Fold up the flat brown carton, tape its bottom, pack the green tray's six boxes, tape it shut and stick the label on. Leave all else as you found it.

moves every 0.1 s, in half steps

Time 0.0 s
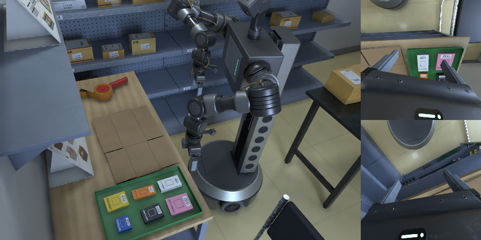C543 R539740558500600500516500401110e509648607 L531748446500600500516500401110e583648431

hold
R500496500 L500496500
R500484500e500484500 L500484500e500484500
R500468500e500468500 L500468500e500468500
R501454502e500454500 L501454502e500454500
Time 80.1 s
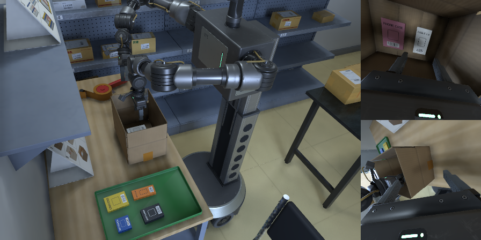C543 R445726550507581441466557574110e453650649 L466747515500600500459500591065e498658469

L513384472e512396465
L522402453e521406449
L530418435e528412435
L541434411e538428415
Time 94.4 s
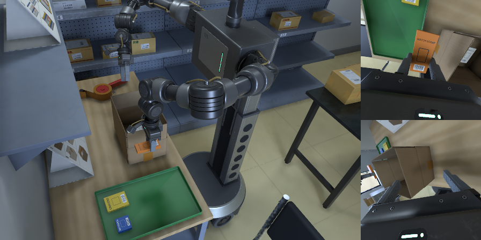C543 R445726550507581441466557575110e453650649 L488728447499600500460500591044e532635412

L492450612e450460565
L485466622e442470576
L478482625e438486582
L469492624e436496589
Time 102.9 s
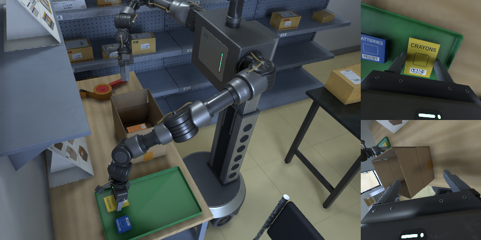C543 R445726550507581441466557575110e453650649 L454782409484599493455500589069e517682429

L500460500
L503422501500500500492
L508400510
L520400524500500500500
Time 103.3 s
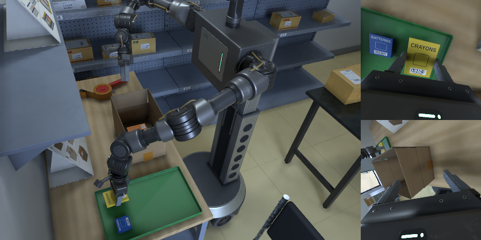C543 R445726550507581441466557575110e453650649 L454770409484598492455500589069e519671422

L536406544
L549408560
L558412572502502499500
L559412576
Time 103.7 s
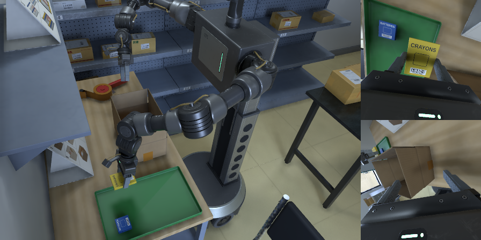C543 R445726550507581441466557574110e453650649 L462751420483598492456500590069e528657412

L563414579501502497500e527432481
L563414579
L559416580501502497500
L553422582
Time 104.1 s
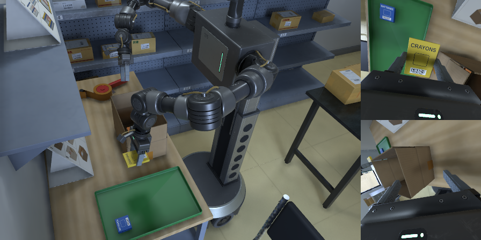C543 R445726550507581441466557574110e453650649 L474734435483598492457500590069e533644409

L540432592499502498500e486436529
L525444604499502498500e466430552
L509458617e450444569
L495468624501502497500e441450585
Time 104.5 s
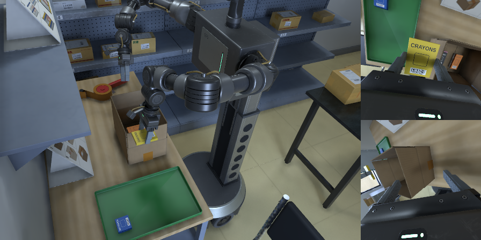C543 R445726550507581441466557575110e453650649 L480722455483598492458500591069e527632417

L482480625e437458597
L472490620e437472604
L463500620e437496604
L454508619e441508607
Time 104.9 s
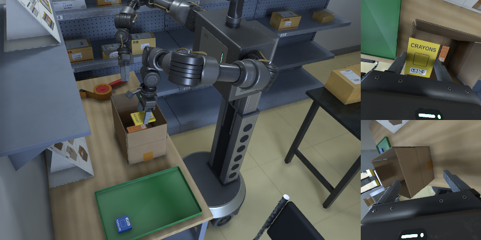C543 R445726550507581441466557575110e453650649 L476720477485599492458500591069e514627438

L450512618
L448514619
L451512611
L457510600
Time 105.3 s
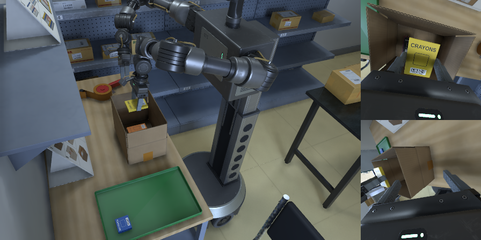C543 R445726550507581441466557575110e453650649 L465722500485599493458500591069e504630460

L470506567
L485502534
L495500508
hold
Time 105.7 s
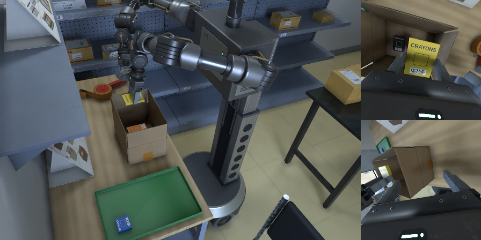C543 R445726551507581441466557574110e453650649 L460723513484599493458500591069e502632470

hold
hold
hold
L500516500
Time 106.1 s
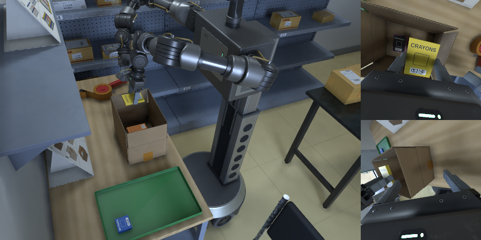C543 R445726550507581441466557574110e453650649 L460724513484599493458500591069e502632470

L502534499
L502558499
L500572500
L500596500
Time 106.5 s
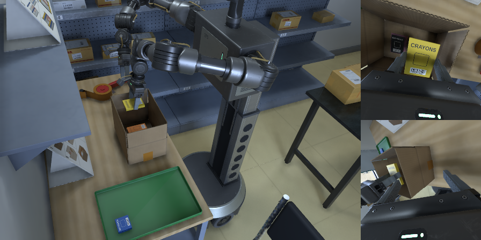C543 R445726550507581441466557575110e453650649 L460734513485599493458500591069e500640471

L500610500
L500618500e490598508
L500618500e495612504
L500608500e503606501
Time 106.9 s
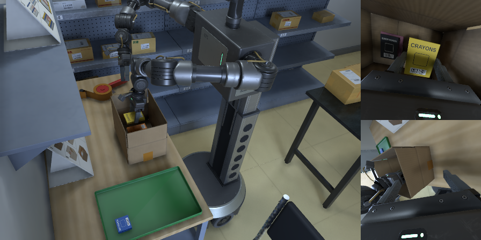C543 R445726551507581441466557575110e454650649 L460757513485599493458500591069e498659472

L502594499e507596502
L500570500e509574501
L500546500501500502511e506550500
L500520500
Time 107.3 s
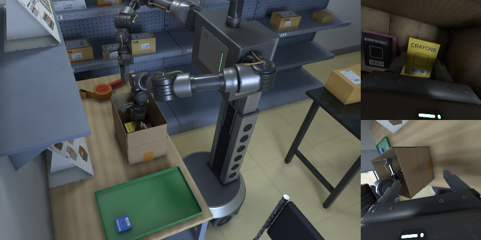C543 R445726550507581441466557575110e453650649 L460772513485599493458500591074e499674473

hold
hold
L500500500
hold
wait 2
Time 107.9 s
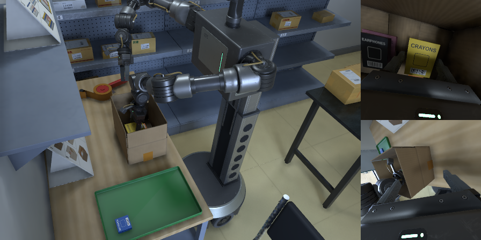C543 R445726550507581441466557575110e453650649 L460773512484598493458500591080e499675473

L502470499
L502438499
L500404500
L500390500
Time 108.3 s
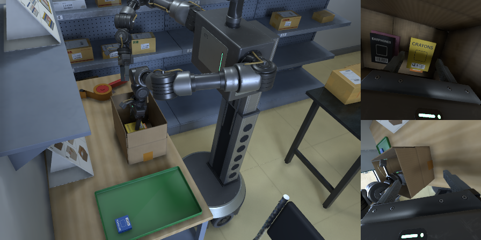C543 R445726550507581441466557575110e453650649 L460762513484598493458499591080e499668470

L501378497
L503378492e503394486
L510386477e510380481
L519400460e518386469
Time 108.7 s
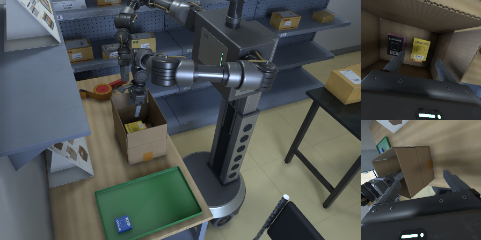C543 R445726550507581441466557574110e453650649 L461739511483598493459499591080e499648467

L530418439e528404444
L536436417e536420426
L544452397e543438406
L548464387
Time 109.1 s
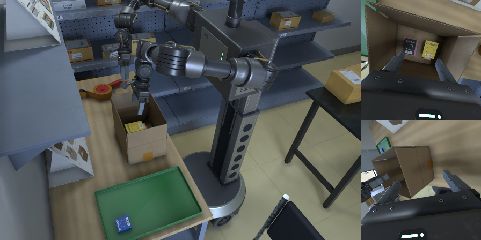C543 R445726551507581441466557574110e453650649 L468725496483598493458499591080e506631453

L550472382
L548478380
L543488378498500501500
L532502378e565498408
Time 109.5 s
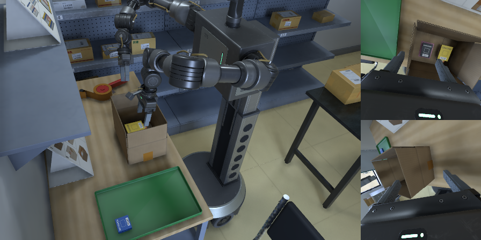C543 R445726550507581441466557574110e453650649 L477720473483598493459499591080e518627431

L522516374498498501500e567508412
L511526373499498503500e564526417
L503538374497498503500e558546422
L494546380e550550435
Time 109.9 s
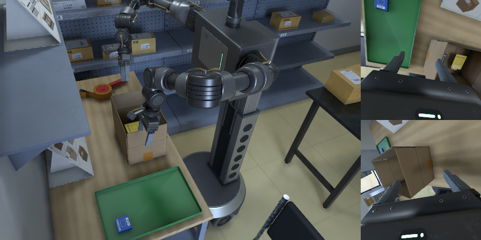C543 R445726550507581441466557575110e453650649 L480725448482598492458500591080e531632414

L485554384499498503500e541550450
L475560385e530548462
L469562388497500503500
L467562388497500503500
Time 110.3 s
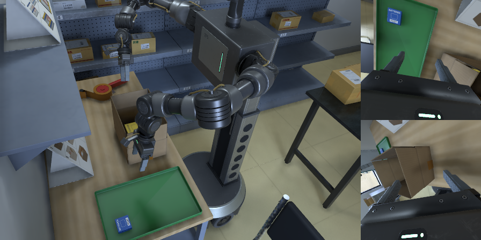C543 R445726550507581441466557575110e453650649 L476736424481598491457500590080e538642405

L470562389
L467564388
L467564388499500503500
L466564391498498505500
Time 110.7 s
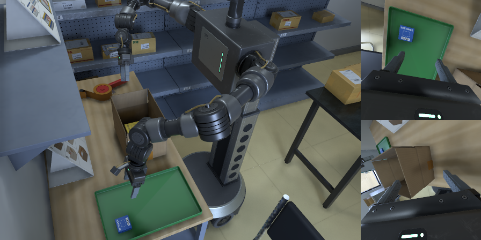C543 R445726550507581441466557575110e453650649 L470749402480598491457500590080e538652404

L469564398
L471568408
L479570440
L487570473
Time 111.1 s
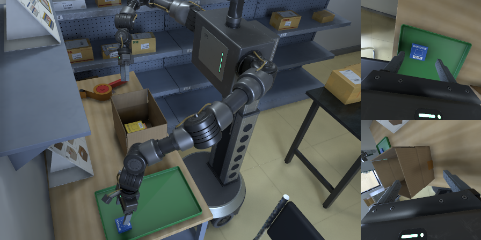C543 R445726550507581441466557575110e453650649 L465763384479597490456500590080e532665408

L494552496
L498528501
L498508501
hold
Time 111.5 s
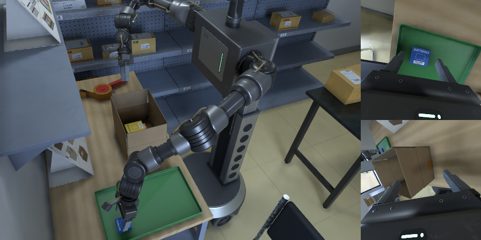C543 R445726550507581441466557575110e453650649 L465770383478597490456500590080e530672411

hold
hold
L501520502500502500496
L501540502500504500500
L503550503500506500500
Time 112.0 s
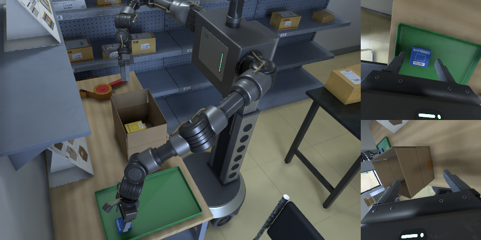C543 R445726550507581441466557575110e453650649 L465774383478597490458500591076e529675412

L501542502
L502534499
L500524500498500501492
L500514500
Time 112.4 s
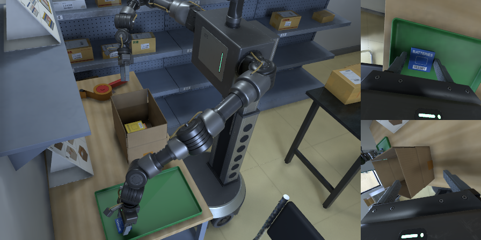C543 R445726550507581441466557575110e453650649 L465781383478597490459500591068e528681415

L498504501500500500492
L500500500
L501500502500500500492
L502500499
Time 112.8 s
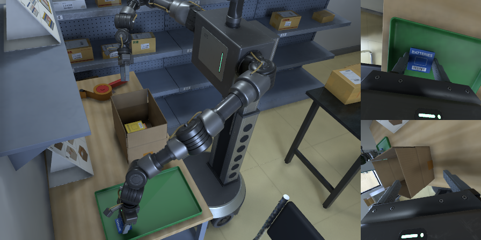C543 R445726550507581441466557575110e453650649 L465782383478597490459500591058e528681416

hold
hold
L500494500500500500492
L500462500
L501424502
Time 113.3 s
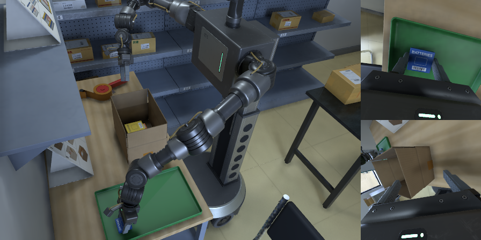C543 R445726550507581441466557575110e453650649 L465780383478597490459500591057e529679414

L504402516
L511404534
L518414562
L524422583503500497500
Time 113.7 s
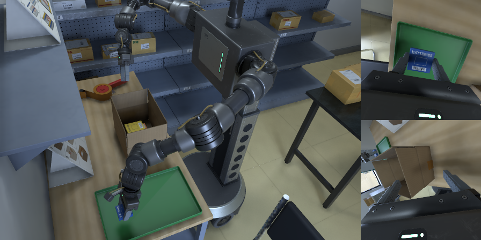C543 R445726550507581441466557575110e453650649 L466763387477597489459500591057e535663406

L527428601
L530430604
L529430609501500497500
L531430608502500495500
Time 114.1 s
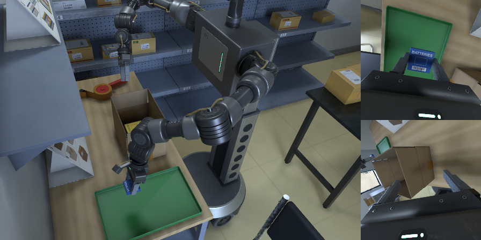C543 R445726550507581441466557575110e453650649 L472747409479597490459500591057e540652403

L530430611
L529432609
L528432609503500497500
L528434609
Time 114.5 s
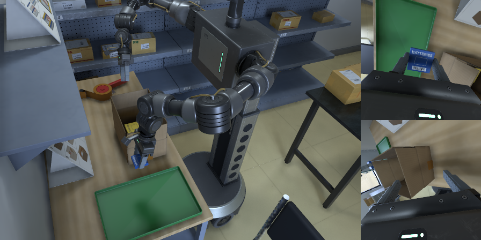C543 R445726550507581441466557575110e453650649 L478733431480598491459500591057e538643405

L521442614502500495500
L512450620e446442564
L501458624e439436580
L495466624500500496500e437446587
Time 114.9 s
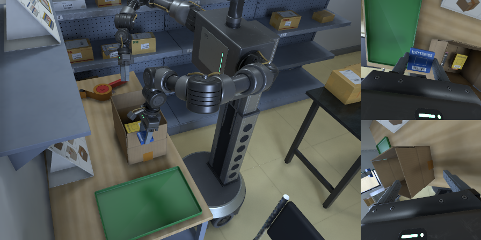C543 R445726550507581441466557575110e453650649 L480723453482598492459500591057e529632416

L485482628e432474591
L477494623e431496593
L468512611e435510592
L462520596502500499500e445514586
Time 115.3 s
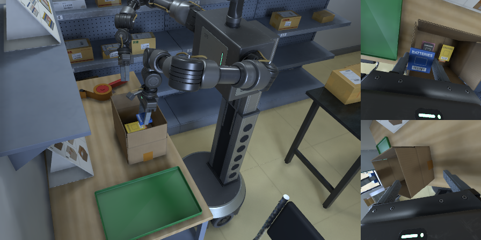C543 R445726550507581441466557575110e453650649 L476721478484598492459501591057e515629435

L472518567
L484510536
L496502512
hold
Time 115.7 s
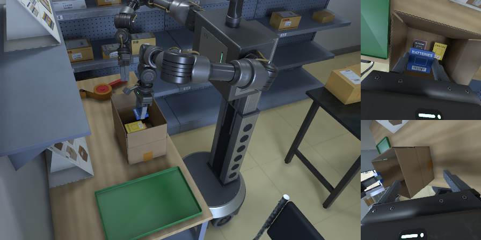C543 R445726551507581441466557574110e453650649 L471724487484598493459500591057e510631444

hold
hold
hold
L500514500
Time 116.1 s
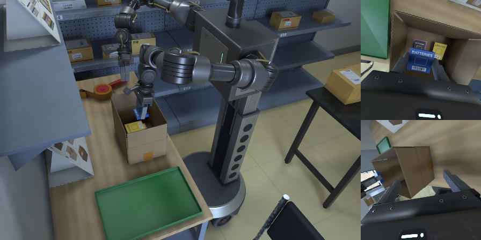C543 R445726550507581441466557575110e453650649 L472724487484598493459500591057e510631443

L500532500
L500556500
L500572500
L499594498
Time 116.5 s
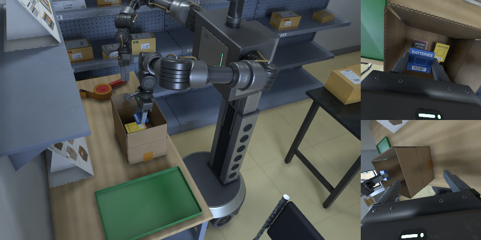C543 R445726550507581441466557575110e453650649 L472734487484599493459500591057e507639444

L500610500
L502618499
L502618499e488586513
L502608499
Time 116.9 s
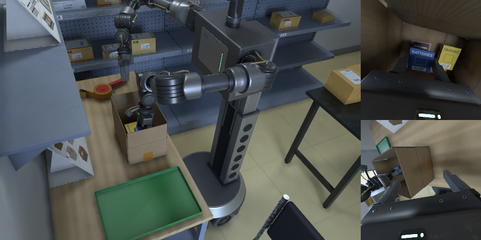C543 R445726550507581441466557575110e453650649 L471756487485599493459500591057e505656445

L500594500
L500566500
L500544500501500502511
L502522499
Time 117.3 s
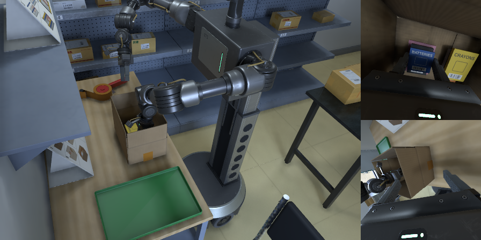C543 R445726550507581441466557575110e453650649 L471771487484598493459500591057e504667447

hold
hold
hold
hold
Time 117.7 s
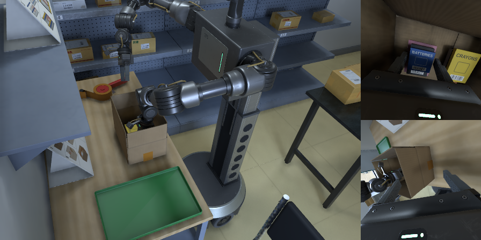C543 R445726550507581441466557575110e453650649 L471772487484598493459500591068e504668447

L500470500
R502498493504500500500 L500436500
R504490462522500507500 L500402500
R507480424540500514500 L502386499e503408492
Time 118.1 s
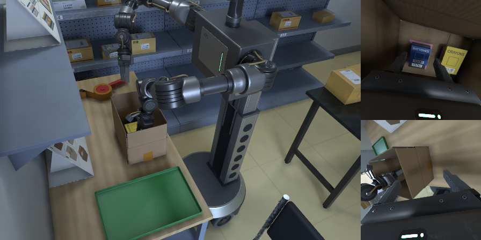C543 R445725546505586449464550579110e451648644 L471759488483598493459500591068e505660445

R509474398552500523500e433396284 L501374497
R512476392554500524500e461390251 L501370491
R514484394555500526500e492406237 L508372482
R516494408551500525500 L518384469
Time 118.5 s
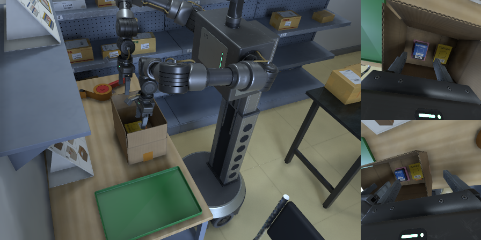C543 R447722525490598483459512591110e442628598 L472733485483598493459499591068e508640443

R512496442533498517500 L526402447
L534420427501502502540
R500500500503500501500 L530450433504512511540
L520474453508526521539
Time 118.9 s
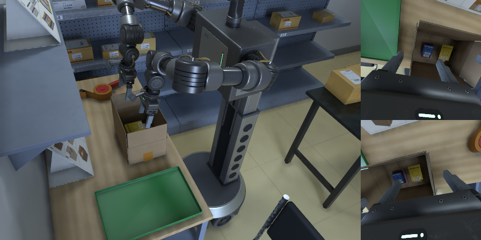C543 R449721521485599493459500591110e446624578 L478719473478597496464496593092e519628429

L513494473514536531500
L510506481518542536500
L510512487520544540500
L513512489520546540500
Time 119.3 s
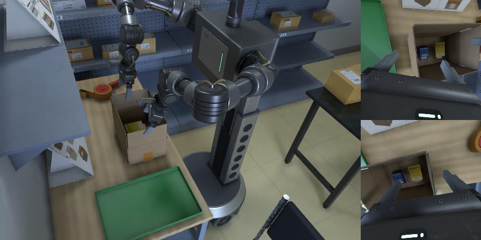C543 R449721520485599493458500591110e446624578 L480720469456588516495479598109e535637409

L515508494520544540500
R499500503 L517506493520544540500
L519504493520544541500
L522504489519546542500
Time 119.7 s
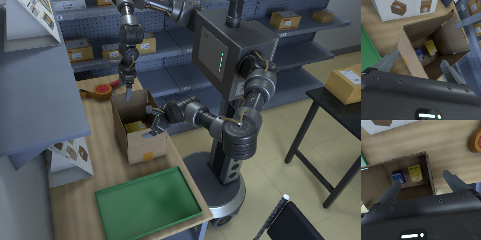C543 R448721521485599493458500591110e446624578 L484721468444571543532471590109e559656392

L525502488519544542500
L528502489519544542500e600560481
L529504491519544544500e582550490
L530510495517544545500e559544496
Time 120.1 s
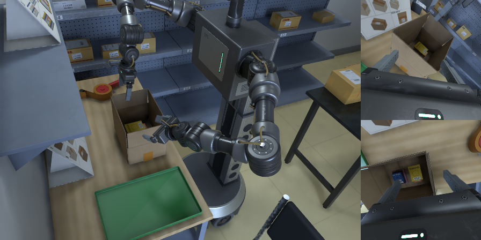C543 R448721521485599493458500591110e446624578 L490722466443548567565476572109e579668388

L533518496516542545500e535540501
L533528498516542545500e515542505
L534544504515540544500e499550509
L531554509513534538500
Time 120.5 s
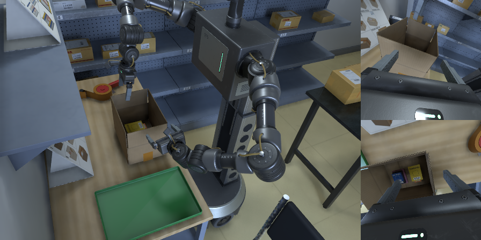C543 R448721520485599493458500591110e446624578 L496729466454524585587493549109e584677389

L521544511508522527500
L511524506505512513500
L504508505502506506500
hold
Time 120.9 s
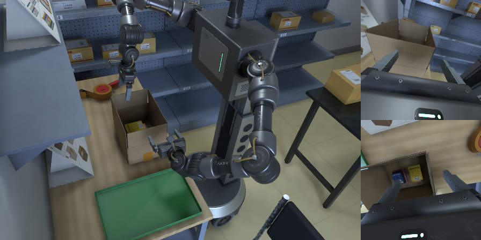C543 R448721521485599493458500591110e446624578 L498733467459517590591501541109e581683390

hold
hold
R504526494 L494504513
R508550488 L487508528499500498500
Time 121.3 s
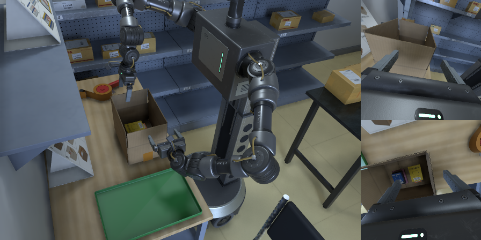C543 R449725520485599493458500591110e445625577 L498734468459517590591501541109e581683390

R510560481 L484512541
R511550474 L481512544
R518534463 L480510548
R523520455 L478512554
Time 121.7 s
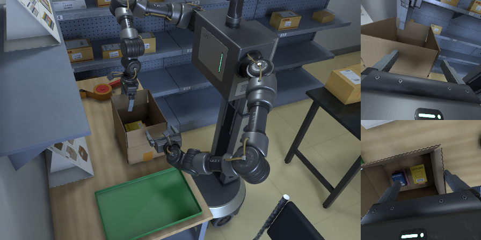C543 R451733515485599493459500591110e445633569 L494736476459518590591500541110e575687393

R525516449e517510444 L479520551
R525522447 L481528550
R523532450 L483536543
R520540453 L486540536
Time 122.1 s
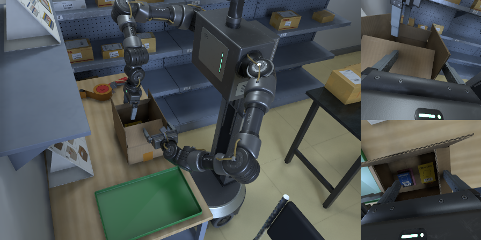C543 R456738504485599494458499591110e448636558 L490741486458517589591501542110e568693396

R517548461 L490536525
R514552469 L496530517
R510558477 L497522510
R508560482 L501510504
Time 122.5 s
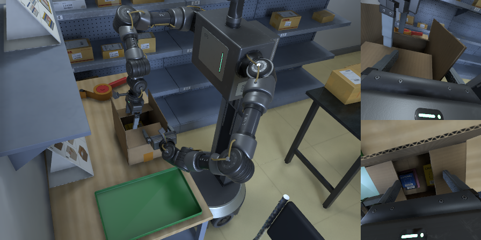C543 R459748499484599494458499591108e451645551 L489746489459517590591501541109e565697399

R506544489 L516482498
L534458493500500500460e527466476
L541452495500500500460
L538462498500500500460
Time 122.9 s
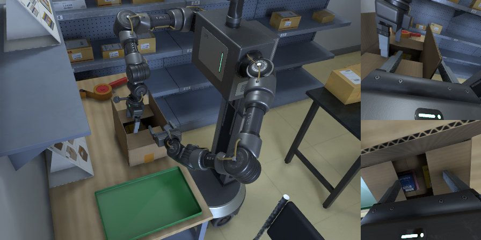C543 R459752498484599493458500591109e451649549 L495739489459518589591500542083e569692396

L530472501502500499460
R499504498 L526476501502500499460
L515486501500502500460
L506494500500502500460
